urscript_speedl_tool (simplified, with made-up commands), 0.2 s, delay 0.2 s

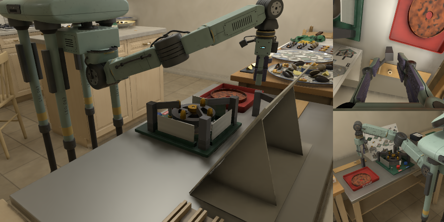R 342 292 956, -1 100 0, 38 1 92, 44. Base. Camera 445, -1 40 92, 100 2 0

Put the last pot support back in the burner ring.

speedl(in_tool([0.004, -0.002, 0.002, 0.00, 0.00, 0.00]), a=5)
rq_move(162)
set_base([0.000, 0.000, 0.00])
